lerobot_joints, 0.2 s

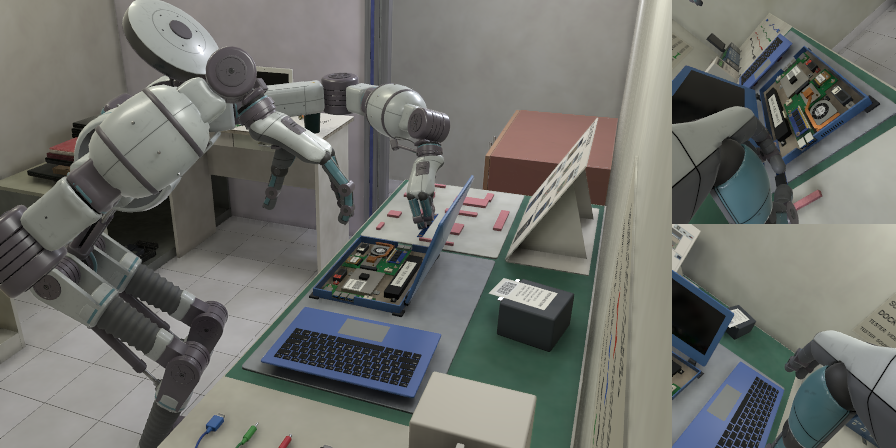R joints 137 92 -64 118 -97 94 -143, 560 -536 311, 1 0 -100, 97 -25 1, 119, tips 21 -14 152, 30 130 154, 6 130 155. L joints 128 30 -90 89 111 -58 -53, 790 -51 61, 21 -2 -98, 21 98 2, 8, tips 24 -36 134, 27 -74 136, 9 -55 79. Torso joints 278. Base. Camera 718 -1581 754, -9 91 -41, 100 10 -1
{"right_j1.pos": 137.2, "right_j2.pos": 91.9, "right_j3.pos": -63.6, "right_j4.pos": 118.0, "right_j5.pos": -96.7, "right_j6.pos": 94.2, "right_j7.pos": -142.7, "right_grip.pos": 100, "right_thumb_x.pos": 21.3, "right_thumb_y.pos": -13.6, "right_thumb_z.pos": 151.9, "right_index_x.pos": 29.9, "right_index_y.pos": 129.6, "right_index_z.pos": 153.6, "right_middle_x.pos": 5.8, "right_middle_y.pos": 130.3, "right_middle_z.pos": 154.5, "left_j1.pos": 128.1, "left_j2.pos": 30.4, "left_j3.pos": -90.3, "left_j4.pos": 89.4, "left_j5.pos": 110.6, "left_j6.pos": -57.9, "left_j7.pos": -53.0, "left_grip.pos": 7, "left_thumb_x.pos": 23.6, "left_thumb_y.pos": -36.1, "left_thumb_z.pos": 134.2, "left_index_x.pos": 26.5, "left_index_y.pos": -74.2, "left_index_z.pos": 136.1, "left_middle_x.pos": 8.9, "left_middle_y.pos": -55.3, "left_middle_z.pos": 79.0, "t1.pos": 278.1, "forward.pos": 0.0, "left.pos": 0.0, "turn_left.pos": 0.0}

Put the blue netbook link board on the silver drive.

{"right_j1.pos": 137.2, "right_j2.pos": 92.0, "right_j3.pos": -63.7, "right_j4.pos": 118.0, "right_j5.pos": -96.7, "right_j6.pos": 94.0, "right_j7.pos": -142.7, "right_grip.pos": 100, "right_thumb_x.pos": 21.2, "right_thumb_y.pos": -13.5, "right_thumb_z.pos": 151.9, "right_index_x.pos": 30.0, "right_index_y.pos": 129.5, "right_index_z.pos": 153.6, "right_middle_x.pos": 5.7, "right_middle_y.pos": 130.2, "right_middle_z.pos": 154.5, "left_j1.pos": 128.7, "left_j2.pos": 27.0, "left_j3.pos": -91.3, "left_j4.pos": 92.3, "left_j5.pos": 108.2, "left_j6.pos": -55.2, "left_j7.pos": -46.8, "left_grip.pos": 0, "left_thumb_x.pos": 24.7, "left_thumb_y.pos": -44.8, "left_thumb_z.pos": 131.0, "left_index_x.pos": 27.7, "left_index_y.pos": -67.2, "left_index_z.pos": 132.5, "left_middle_x.pos": 8.8, "left_middle_y.pos": -55.3, "left_middle_z.pos": 78.9, "t1.pos": 278.8, "forward.pos": 0.0, "left.pos": 0.0, "turn_left.pos": 0.0}
